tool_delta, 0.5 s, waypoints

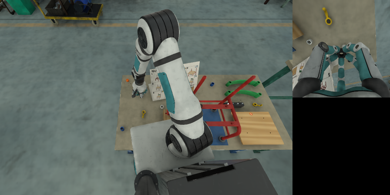R -47 851 490, -1 100 1, -24 -1 97, 22, tips 0 -20 145, 19 -6 144, 12 16 143, -11 15 144, -18 -6 143. Base. Head -12 62. Camera 1033, 0 88 47, 100 0 0

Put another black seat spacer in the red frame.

R427455405501499511485t500506497i491505495m496495497r506491495l506501497 B500500500 E505500
